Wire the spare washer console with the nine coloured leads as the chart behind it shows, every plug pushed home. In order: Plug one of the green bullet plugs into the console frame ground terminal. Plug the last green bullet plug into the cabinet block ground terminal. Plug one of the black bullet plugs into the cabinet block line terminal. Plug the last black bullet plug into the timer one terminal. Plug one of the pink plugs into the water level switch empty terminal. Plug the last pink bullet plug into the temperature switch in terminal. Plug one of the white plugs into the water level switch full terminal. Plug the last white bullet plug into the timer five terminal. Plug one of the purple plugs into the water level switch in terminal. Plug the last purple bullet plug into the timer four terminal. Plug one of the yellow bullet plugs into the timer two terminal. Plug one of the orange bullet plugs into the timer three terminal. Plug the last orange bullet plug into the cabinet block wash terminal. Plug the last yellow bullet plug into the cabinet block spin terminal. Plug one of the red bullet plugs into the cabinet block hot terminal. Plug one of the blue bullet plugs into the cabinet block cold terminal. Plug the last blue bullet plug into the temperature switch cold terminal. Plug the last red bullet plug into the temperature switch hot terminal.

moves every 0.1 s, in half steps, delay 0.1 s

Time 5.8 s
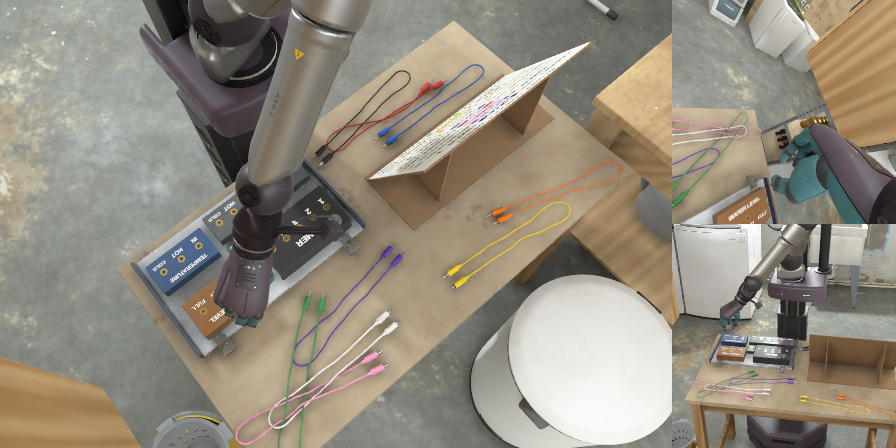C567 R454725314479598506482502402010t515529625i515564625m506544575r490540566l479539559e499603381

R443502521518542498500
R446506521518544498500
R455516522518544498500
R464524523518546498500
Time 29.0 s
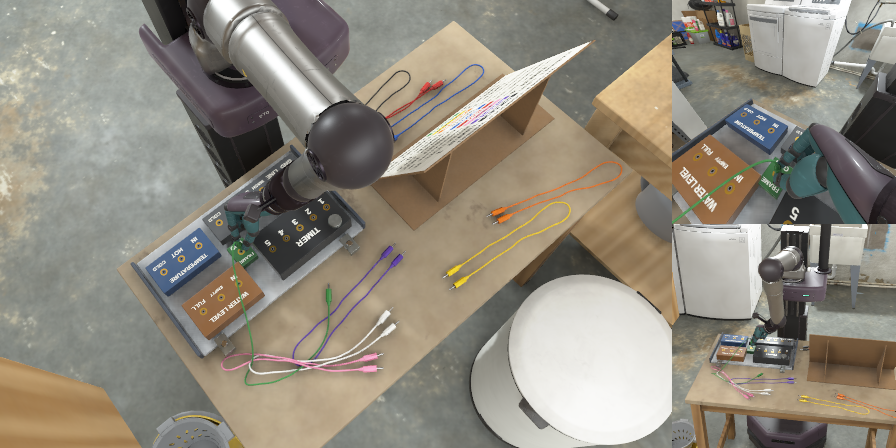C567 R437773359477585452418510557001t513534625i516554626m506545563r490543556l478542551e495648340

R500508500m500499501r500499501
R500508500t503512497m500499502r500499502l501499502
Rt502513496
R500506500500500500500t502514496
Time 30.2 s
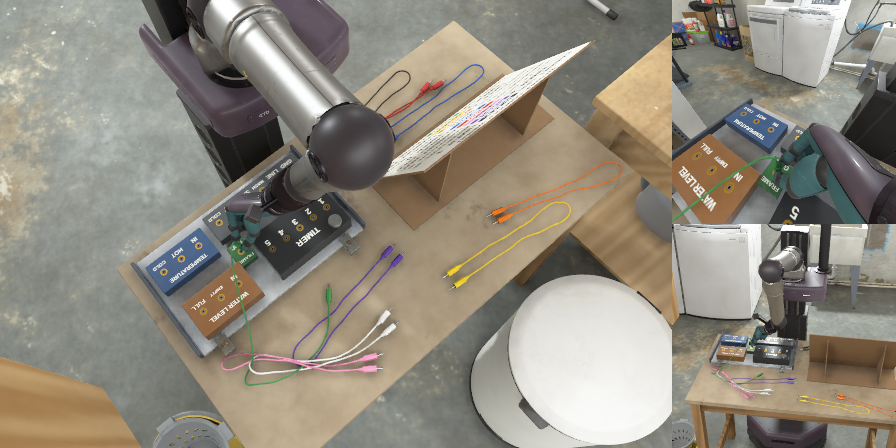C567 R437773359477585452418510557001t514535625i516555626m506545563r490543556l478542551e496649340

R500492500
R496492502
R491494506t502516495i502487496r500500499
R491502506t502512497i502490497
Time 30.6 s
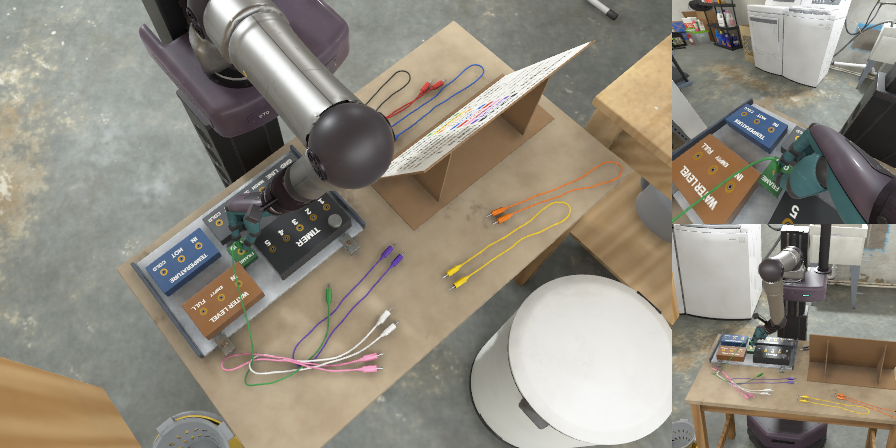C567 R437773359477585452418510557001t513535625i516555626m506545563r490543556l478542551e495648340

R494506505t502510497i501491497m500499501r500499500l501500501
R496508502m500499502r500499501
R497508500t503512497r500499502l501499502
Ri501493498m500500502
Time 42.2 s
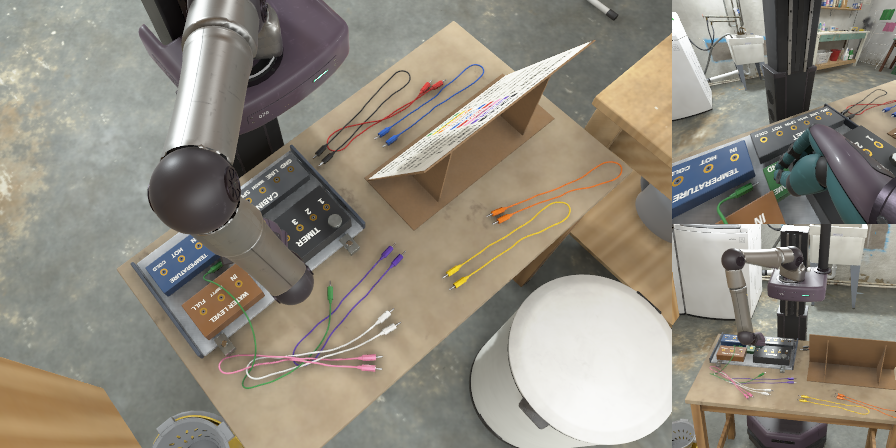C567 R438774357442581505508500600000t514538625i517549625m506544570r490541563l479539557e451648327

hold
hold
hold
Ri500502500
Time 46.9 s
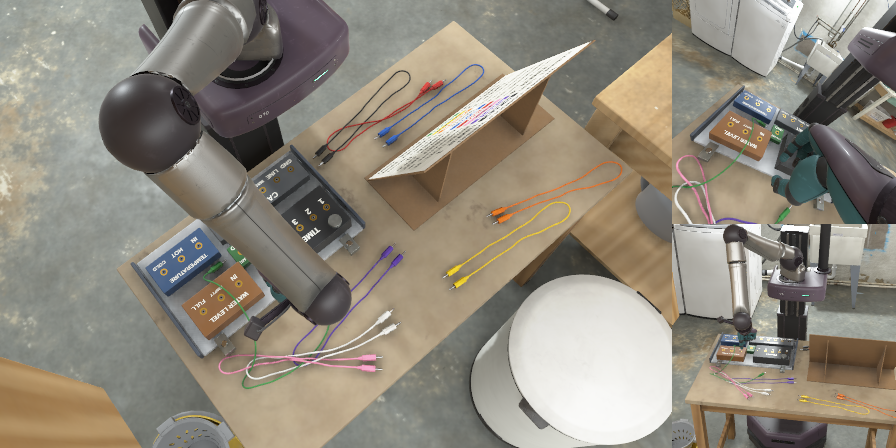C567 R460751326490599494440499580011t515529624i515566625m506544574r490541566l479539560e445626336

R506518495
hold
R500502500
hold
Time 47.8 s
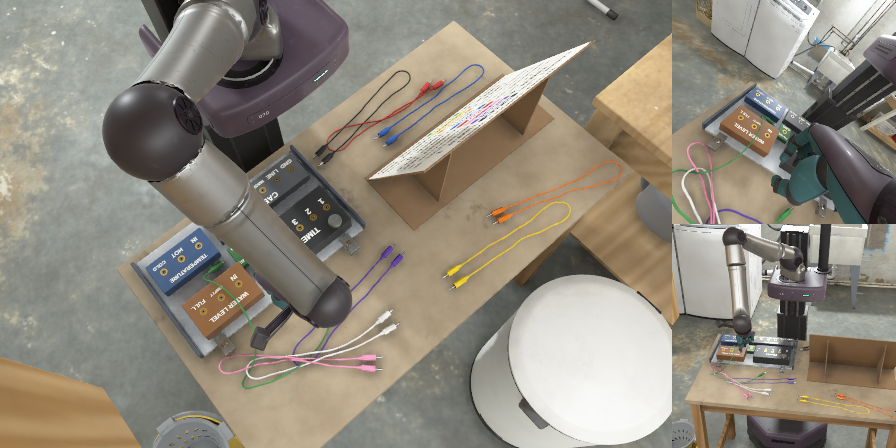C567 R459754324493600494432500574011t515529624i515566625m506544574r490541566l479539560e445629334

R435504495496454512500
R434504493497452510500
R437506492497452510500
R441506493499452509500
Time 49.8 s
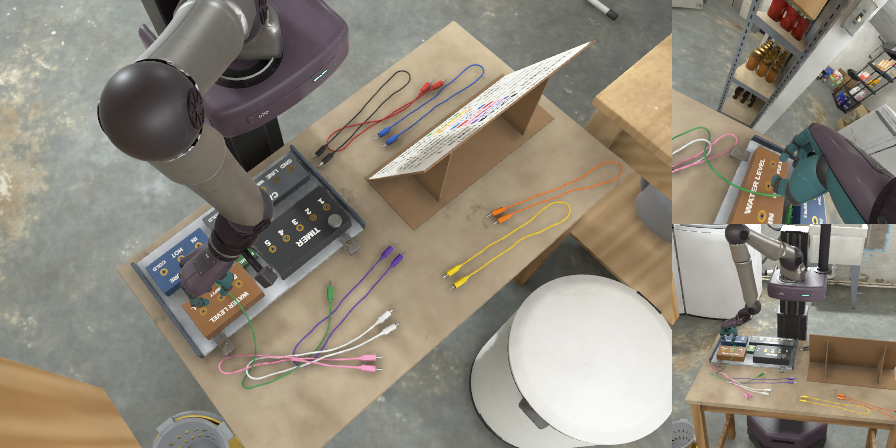C567 R430760328497600494417494445011t515529624i515566625m506544574r490541566l479539560e446623337

R510510534511464495500e472508498
R508512527506474495500e479512495
R504510518e486512495
R500506510501494498500
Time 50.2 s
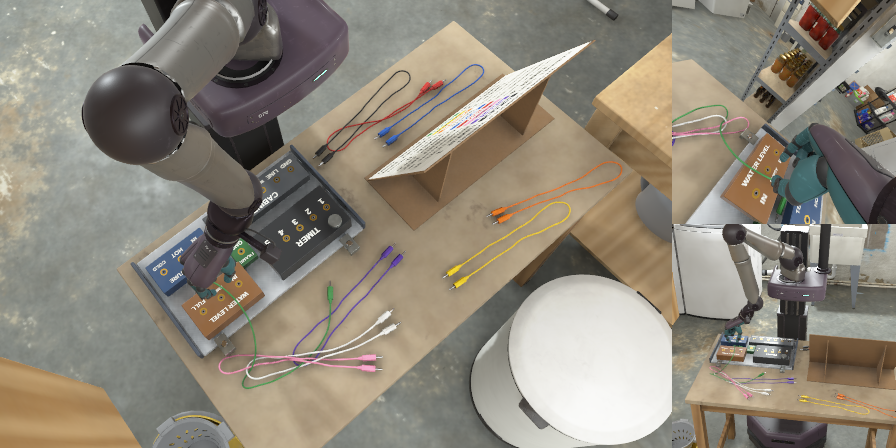C567 R432762333500600500430500429011t515529624i515566625m506544574r490541566l479539560e442624337

hold
hold
hold
R494506505
R490516510
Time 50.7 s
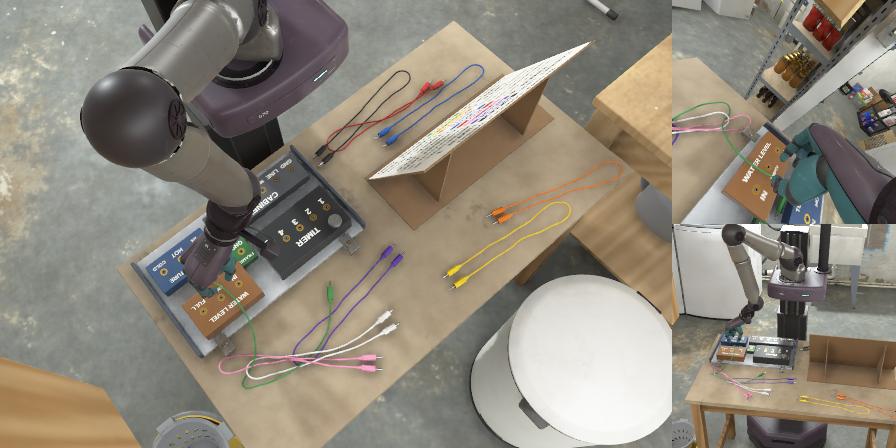C567 R432762334500600500431500428011t515529624i515566625m506544574r490541566l479539560e441625336

R486524512
R487530511
R493536507
R495540504
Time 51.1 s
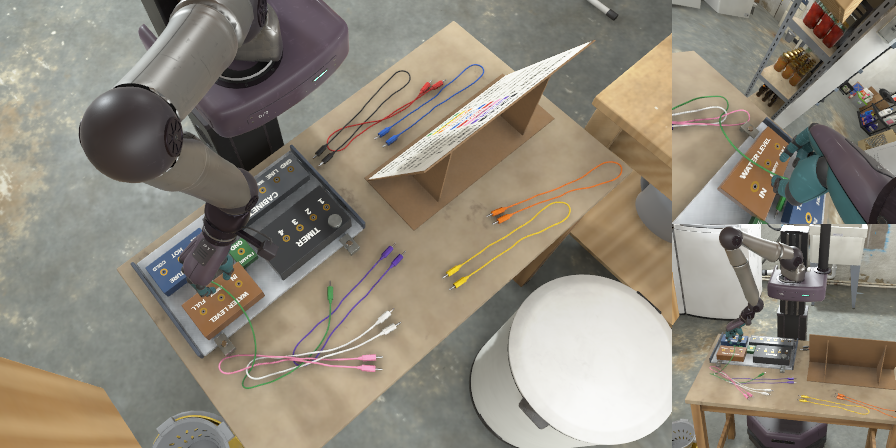C567 R430766335500600500431500428011t515529624i515566625m506544574r490541566l479539560e439630334

R499540502
R499534502
R499526502
R500516503
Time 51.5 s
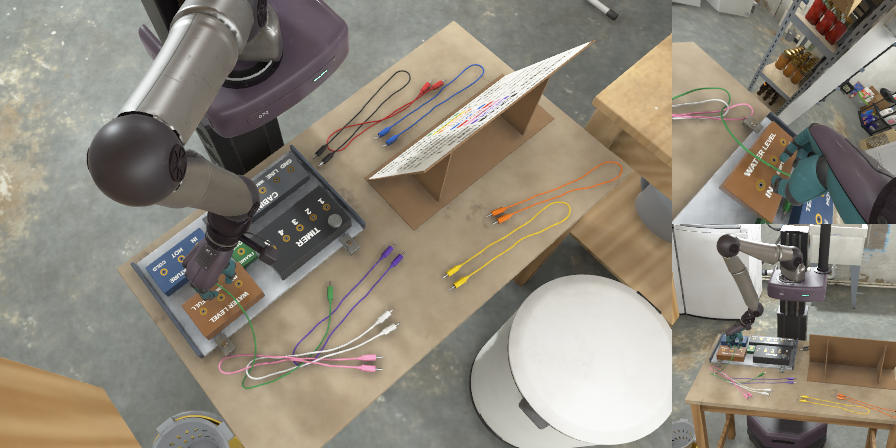C567 R430773335500600500431501428011t515529624i515566625m506544574r490541566l479539560e438638331

R499508502
hold
hold
Rt500503500i500497500
hold
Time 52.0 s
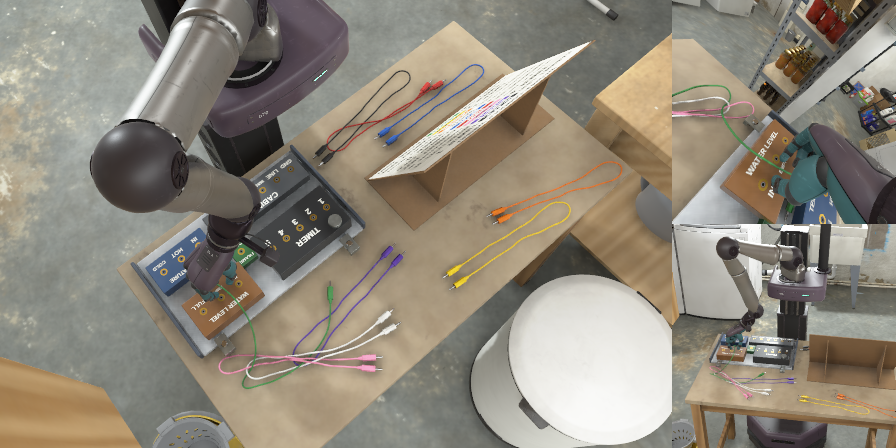C567 R429774335500600500431500428011t515529624i515566625m506544574r490541566l479539560e438640330

Rt500503500
Rt500503500i500496500
Rt500503500
Rt500503500i501496500
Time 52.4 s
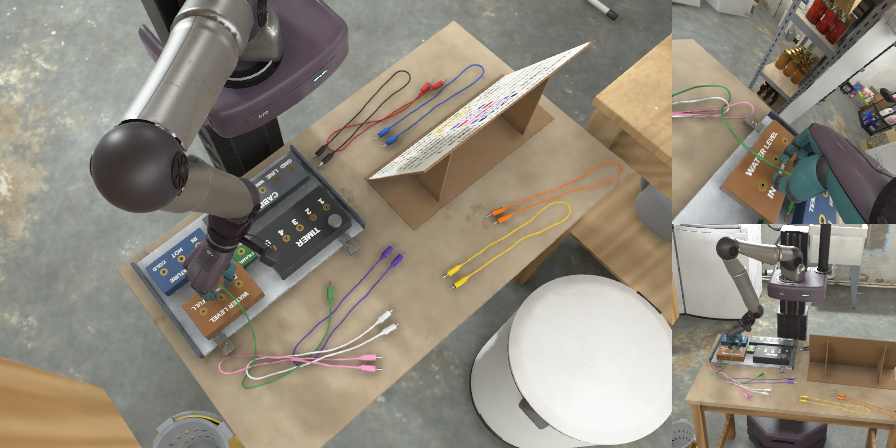C567 R429774335500600500431500428006t515533624i515563626m506544574r490541566l479539560e438640330

Rt500503500i501495500
Rt500503500i501495500
Rt500503501i501495500
Rt500498500i501494499
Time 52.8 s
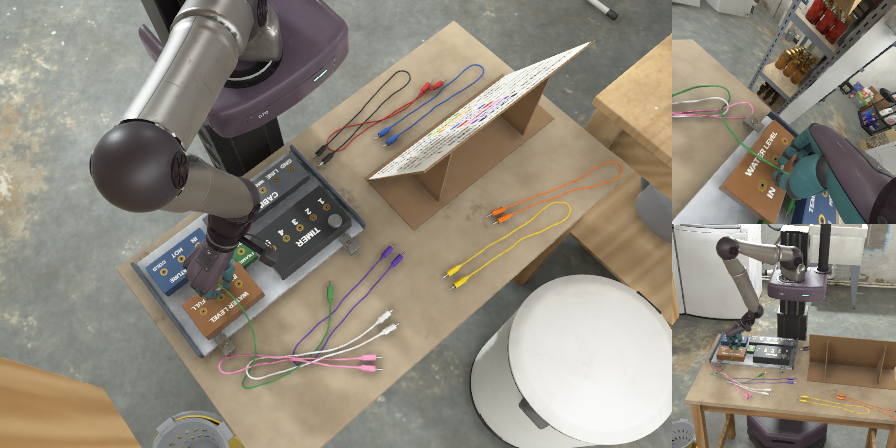C567 R429774335500600500431500428000t515536624i516560626m506544574r490541566l479539560e438640330

Rt500497500i501493499
Ri500494499
Ri500495499
Ri500496499
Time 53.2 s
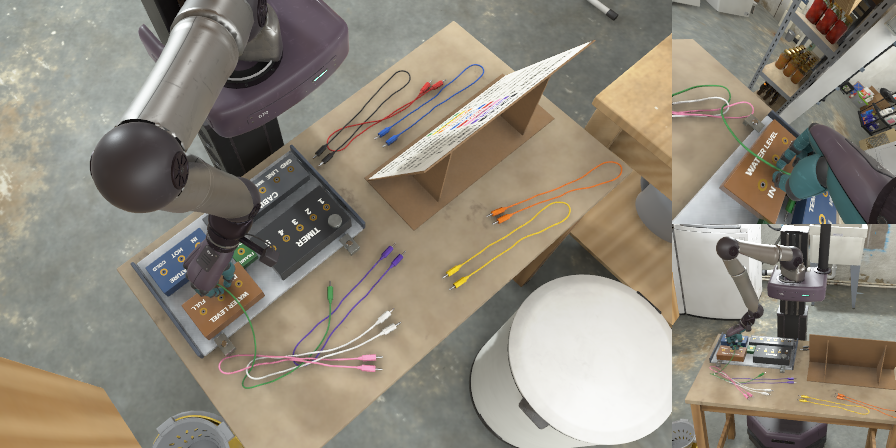C567 R429774335500600500431500428000t515534624i516553626m506544574r490541566l479539560e438640330

Ri501496499
hold
hold
R500498503
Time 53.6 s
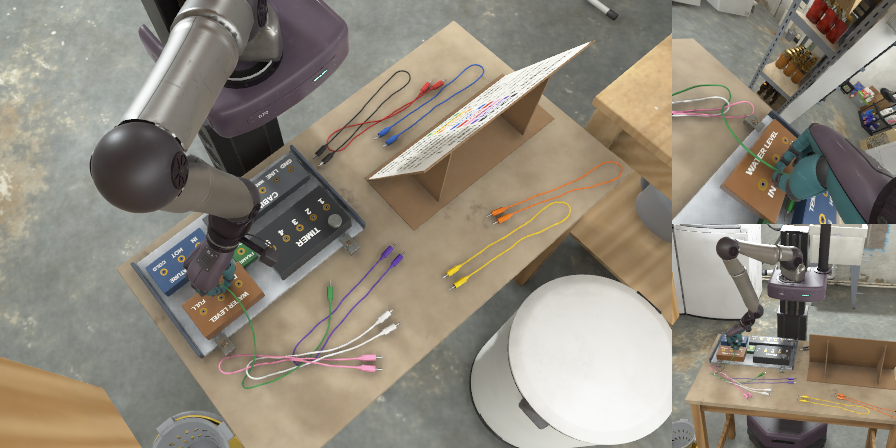C567 R429774336500600500431500428000t515534624i517550625m506544574r490541566l479539560e438640330

hold
R500496503t500505499i500497499l500500499
Rt501511497i501492497m500500497r500500497l500500498
R500498500t501515495i502488495l500500497
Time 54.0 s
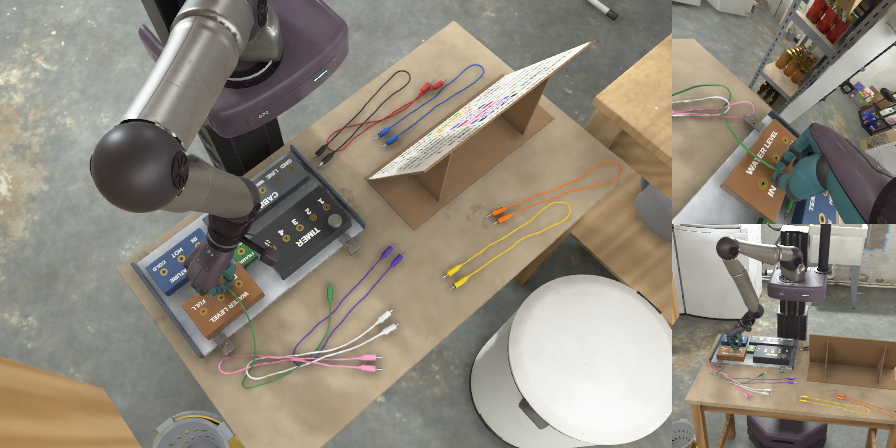C567 R430774336500600500431501428000t515535624i517550625m506544574r490541566l479539559e438640330

Ri502488495m500500497r500500497
Rm500500497r500500497l501501497
Rm500500497r500500497
Rm500500497r500500497l501501498
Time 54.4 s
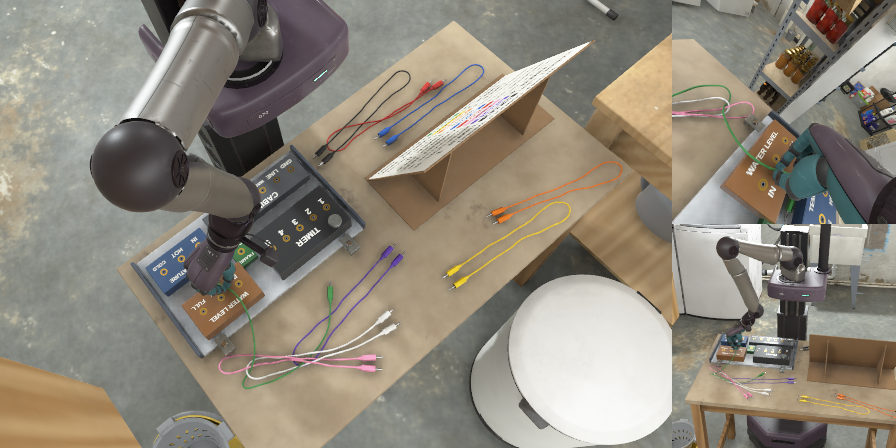C567 R430774335500600500431500428000t516536624i517548624m506544570r490541562l479540556e438640330

Rm500500497r500500497l500500498
R499494504m500500497l500500498
R498484506m500500497r500501497l500500498
R495468511m500500497l500501498
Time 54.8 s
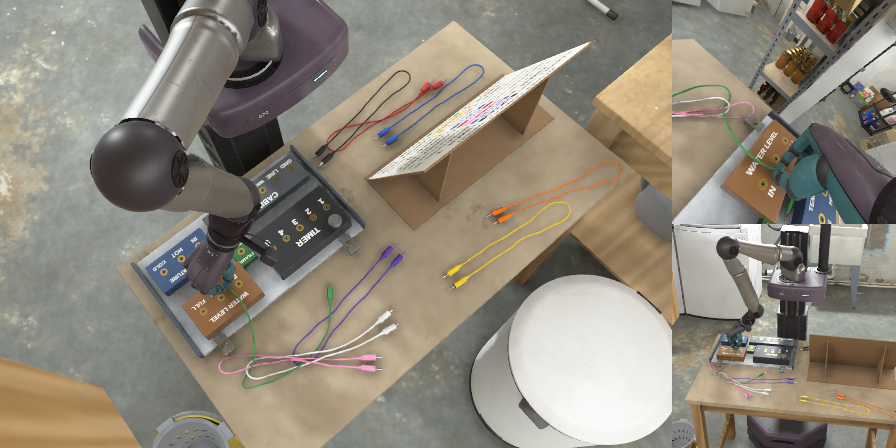C567 R430774336500600500431501428000t516536624i517548624m506544566r490541558l479540553e438640330

R491452516m500501498
R489446519m500501498r499501499
R490446517l500501499e489442529
R492458514r500501499
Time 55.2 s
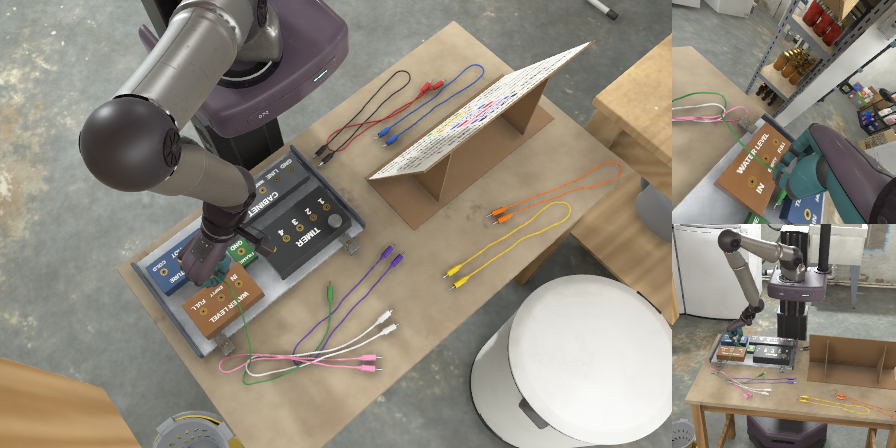C567 R428766338500600500431500428000t516536624i517548624m506545563r490542556l478541551e438633333

R496474509r500501499
hold
hold
hold
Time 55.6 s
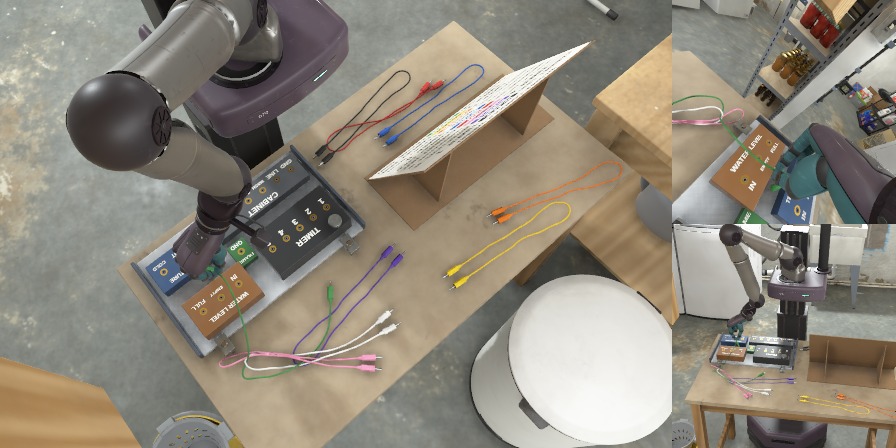C567 R428762339500600500431500428000t516536624i517548624m506545563r490543556l478542551e437627336

hold
hold
hold
hold
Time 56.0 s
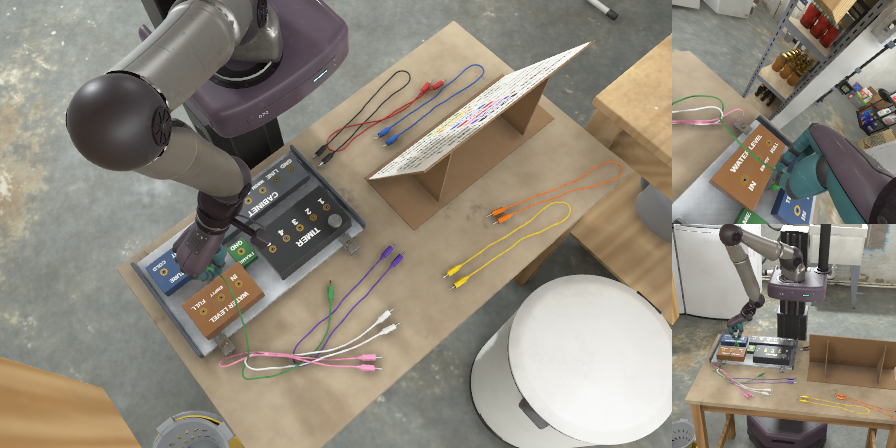C567 R428762339500600500431500428000t516536624i517548624m506545563r490543556l478542551e437627336

hold
hold
hold
hold
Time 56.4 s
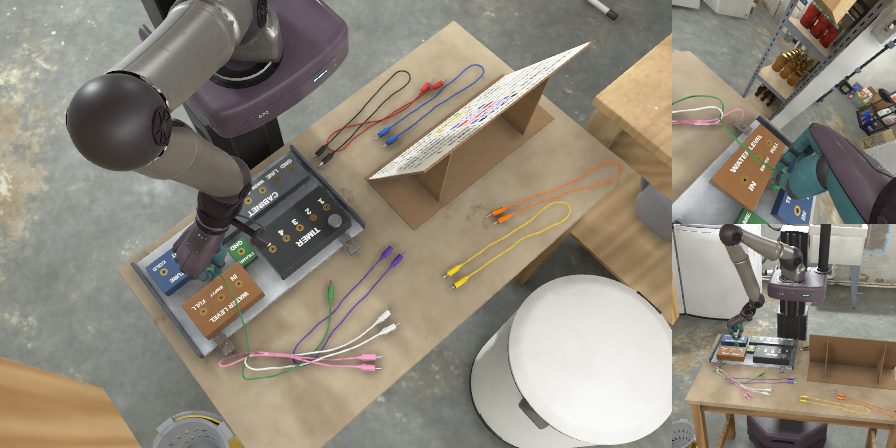C567 R428762339500600500431500428000t516536624i517548624m506545563r490543556l478542551e437627336

hold
hold
R500484503
R500468503
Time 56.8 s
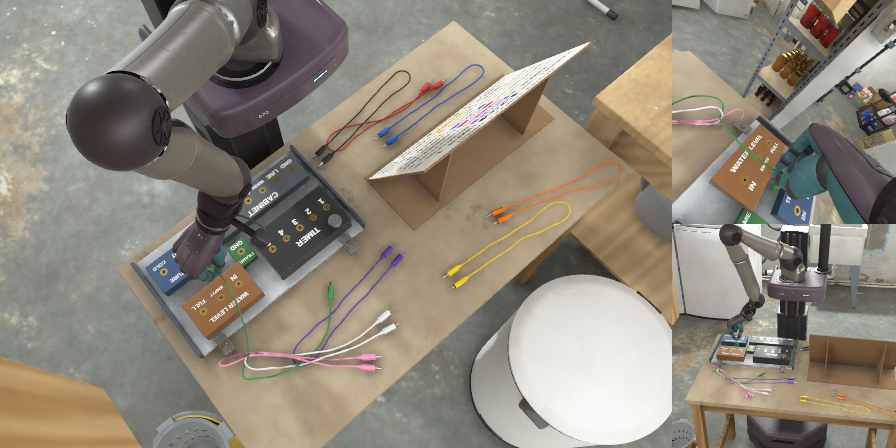C567 R428762339500600500431500428000t516536624i517548624m506545563r490543556l478542551e437627336

R502446501
R504432498
R515430489500512500500
R527438482500524500500
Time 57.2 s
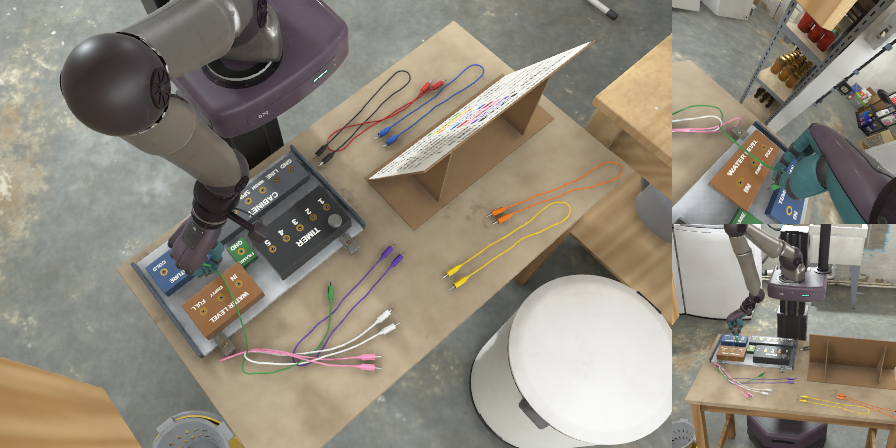C567 R428753339500600500430500428000t516536624i517548624m506545563r490543556l478542551e439618342

R538458473500536500500
R545476471500544500500
R546490469500546500500e562488512
R545498471500548500500e549498503
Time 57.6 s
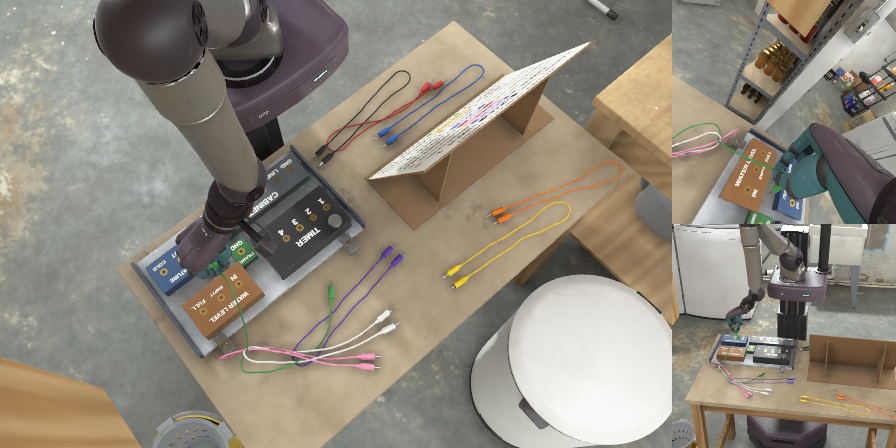C567 R434746334500600500417500444000t516536624i517548624m506545563r490543556l478542551e450608350

R541500473501548498500
R539502476501548498500
R538502478501548498500
R538502478500548500500
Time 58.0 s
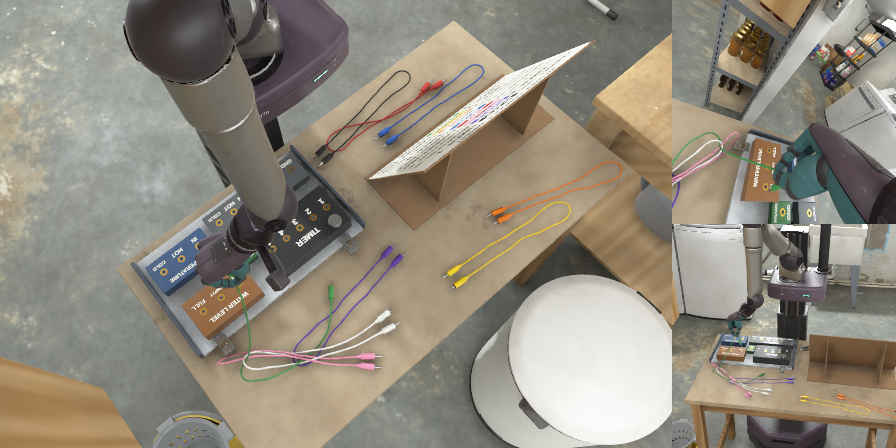C567 R441746329500600500405500469000t516536624i517548624m506545563r490543556l478542551e457608350

R536500477500548500500
R537500475500548500500
R537502475501548498500
R537506475501548498500
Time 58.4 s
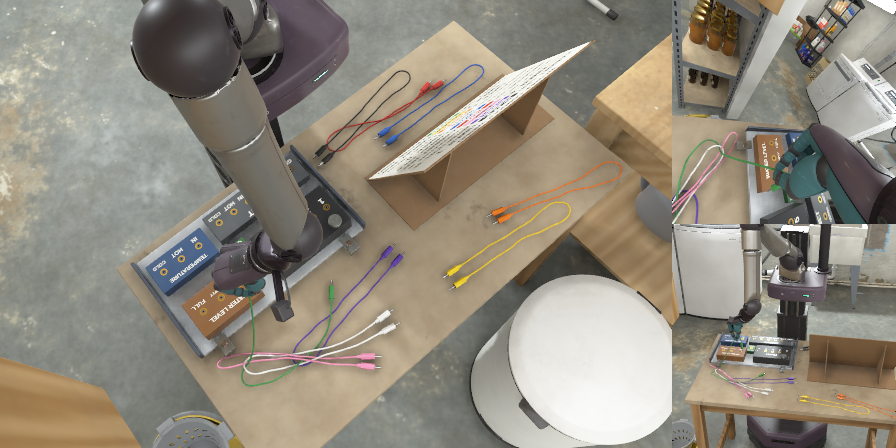C567 R448747325500600500400500497000t516536624i517548624m506545563r490543556l478542551e458610347

R538512473501548498500
R538524473500546500500
R531542478500542500500
R521560481500536500500
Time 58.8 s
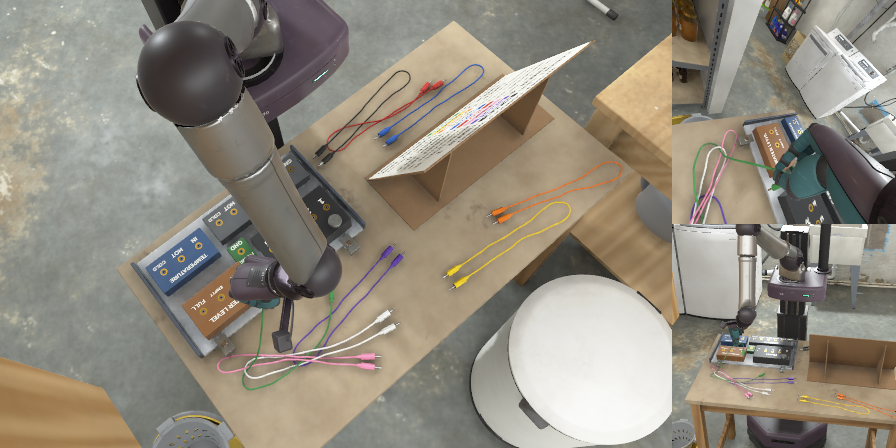C567 R454749320500600500403500524000t516537624i517548624m506545563r490543556l478542551e458616343

R506576482500524500500
R491586481
R476584471
R466578461
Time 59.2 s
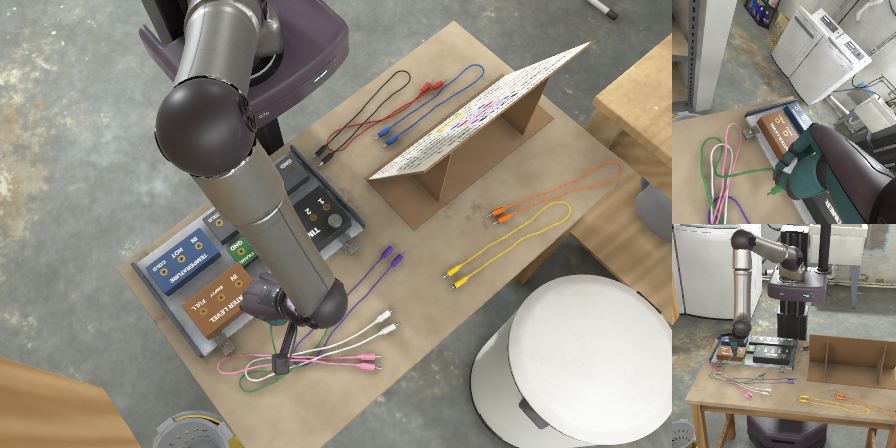C567 R455762317500600500407500537000t516537624i517548624m506545563r490543556l478542551e459628335

R458570453
R454566448498500499500
R454562450
R460558457
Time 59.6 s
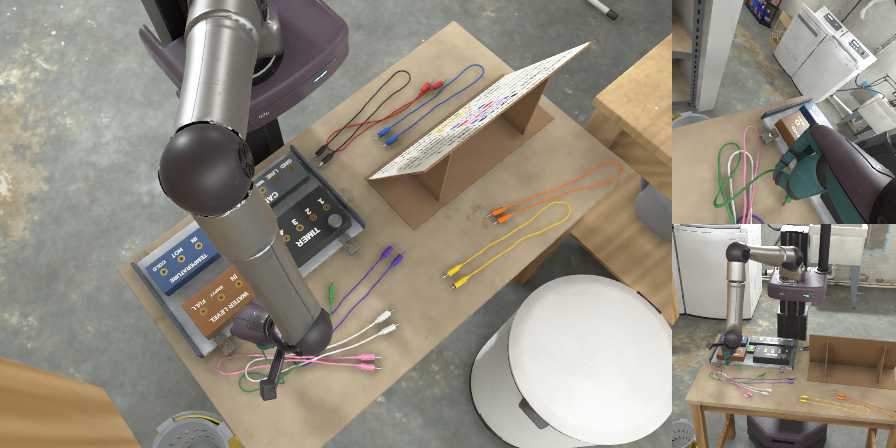C567 R449774308500600500407500537000t516537624i517548624m506545563r490543556l478542551e456640330

R468548465
R477536474
R486520485t500508498i501495498m500499503r500499502l500499501
Rt500499500i499507501m500499506r500498506l501497503
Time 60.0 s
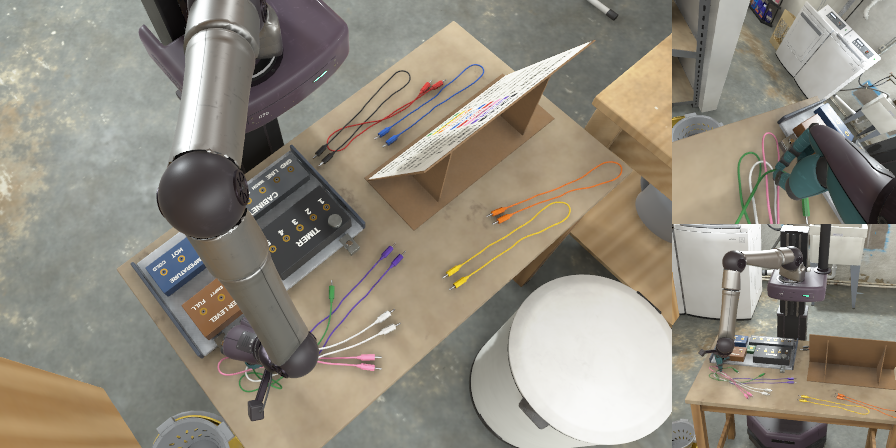C567 R443782302500600500407500537000t516536624i517548624m506545563r490543556l478542551e453650327

Rt499493501i498515501m500499510r500497507l501497508
Rt500492501i498516501m500500509r500499507
Rt500493501i498512500m500500505l500500505
Rt500497500i499505500r500500502
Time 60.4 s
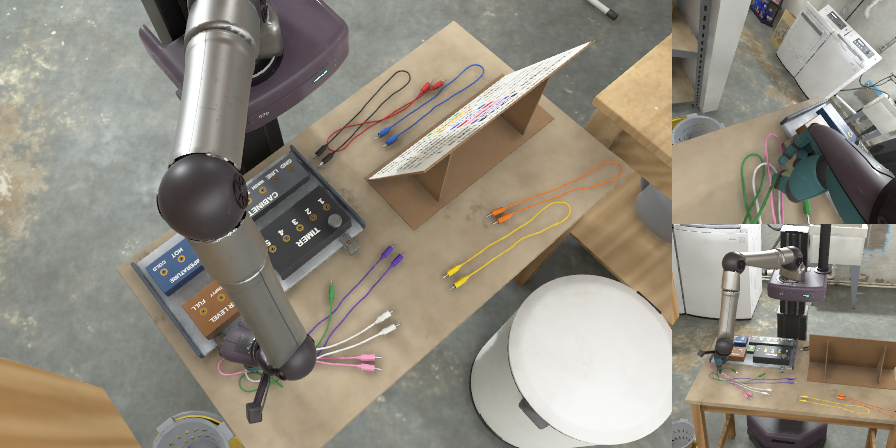C567 R443783302500600500407500537008t515530625i515563625m507544573r490540564l479539558e453651327

Ri500501500r500500502
hold
hold
hold
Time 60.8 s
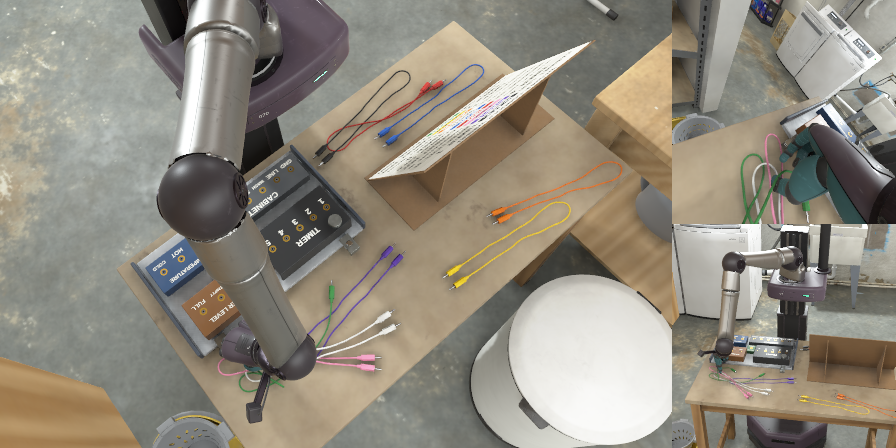C567 R443783302500600500407500537011t515529624i515565625m507544574r490540566l479539559e453651327

hold
hold
hold
hold
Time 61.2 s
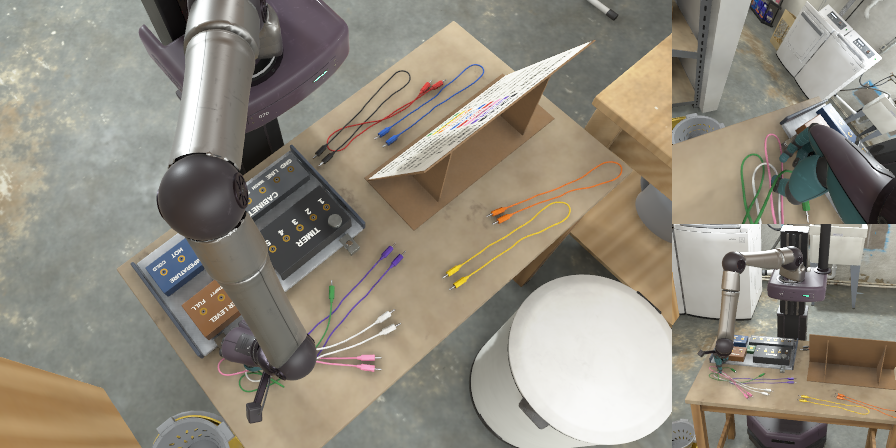C567 R443783302500600500407500537011t515529624i515565625m507544574r490540566l479539559e453651327

hold
hold
hold
hold
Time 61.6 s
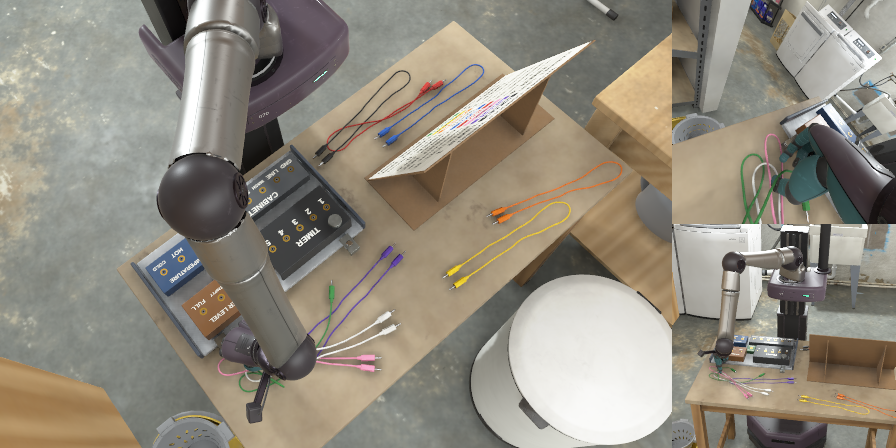C567 R443783302500600500407500537011t515529624i515565625m507544574r490540566l479539559e453651327

hold
hold
hold
hold
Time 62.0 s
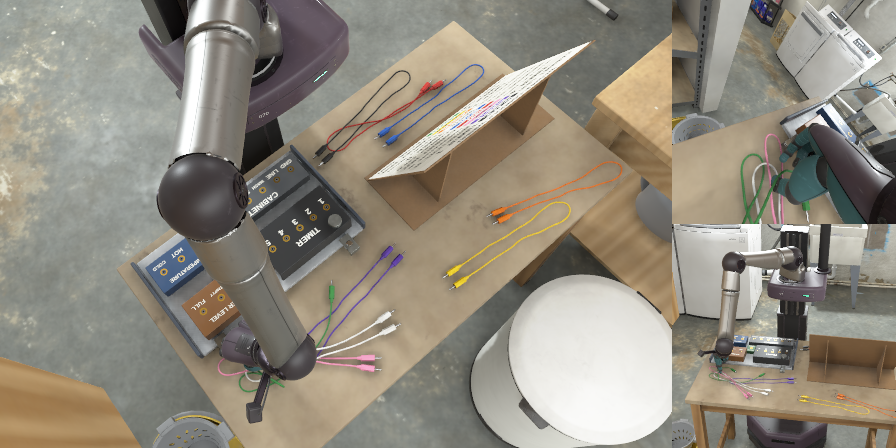C567 R443783302500600500407500537011t515529624i515565625m507544574r490540566l479539559e453651327

R499486502
R500470503
R502448504e502454511
R505432506e503438517
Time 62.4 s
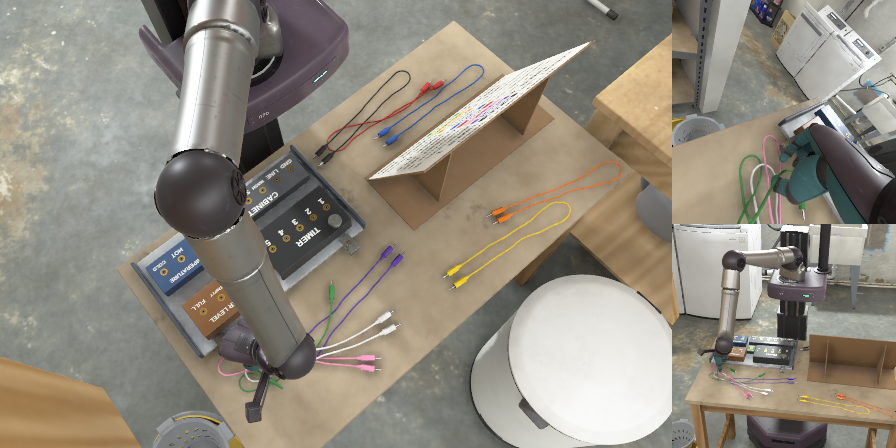C567 R443780302500600500407500537011t515529624i515565625m507544574r490540566l479539559e453650327

R512420511
R517418514
R520428517
R516444516
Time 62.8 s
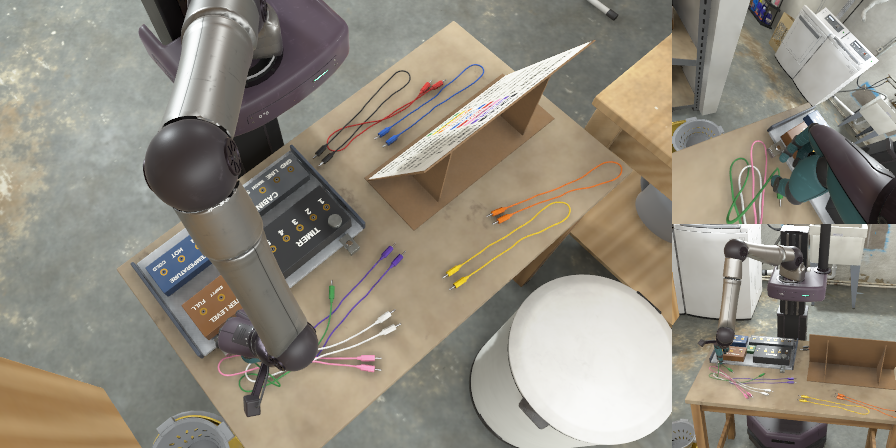C567 R445768303501600499407501537011t515529624i515565625m507544574r490540566l479539559e453638330

R509464511
hold
R502494504
hold
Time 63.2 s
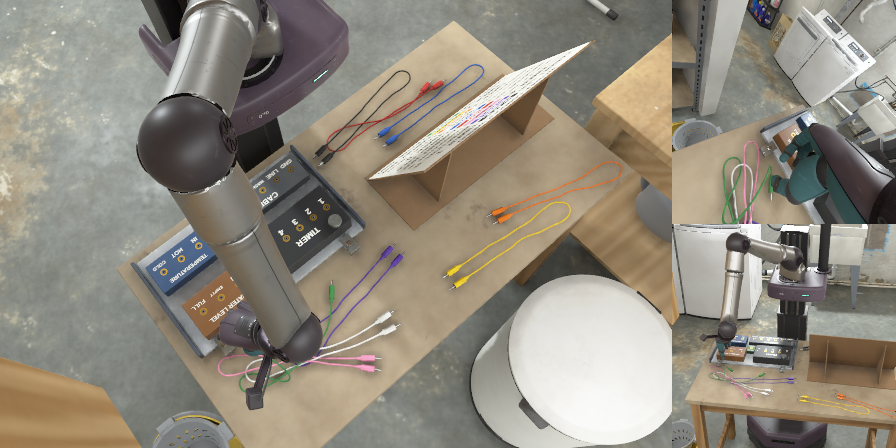C567 R447762305500600499407501537011t515529624i515565625m507544574r490540566l479539559e453632333

hold
hold
hold
hold
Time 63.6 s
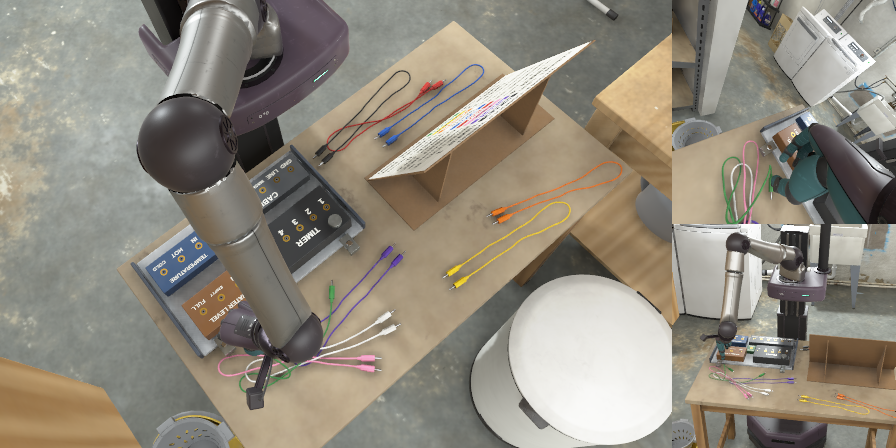C567 R447762305500600500407500537011t515529624i515565625m507544574r490540566l479539559e453632333

hold
hold
hold
hold
